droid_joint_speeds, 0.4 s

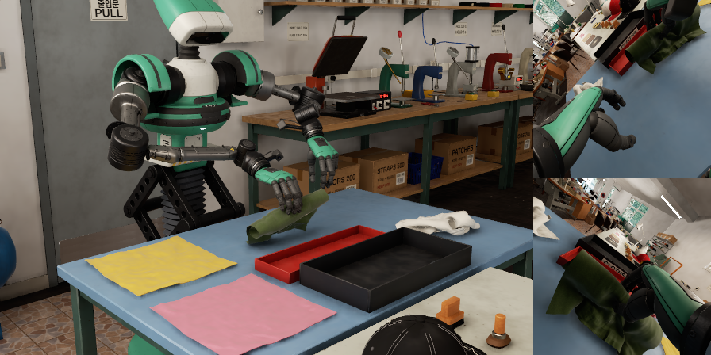R joints 59 44 -83 114 -4 -77 90, 537 -112 87, 44 -5 -90, 89 -13 44, 16, tips 16 30 124, 21 61 125, 4 61 125, -13 58 122, -28 58 109. L joints 51 63 -62 127 44 -62 42, 438 143 100, 1 -1 -100, -92 39 -1, 60, tips 15 -9 124, 24 -84 125, 6 -84 125, -10 -40 66, -21 -39 59. Torso joints 293. Base. Camera 1519 -1347 555, -64 73 -23, 76 65 -1

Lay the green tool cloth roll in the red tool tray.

[0.00, -0.01, 0.01, -0.07, -0.04, 0.06, 0.01, 0.99, 0.001, 0.004, -0.001, -0.001, -0.003, 0.000, 0.000, 0.000, 0.000, 0.000, 0.000, 0.000, 0.000, 0.000, 0.000, 0.00, 0.00, 0.00, 0.00, 0.00, 0.00, 0.00, 0.37, 0.000, 0.000, 0.000, 0.000, 0.000, 0.000, 0.000, 0.000, 0.000, 0.000, 0.000, 0.000, 0.000, 0.000, 0.000, 0.000, 0.000, 0.000, 0.000]
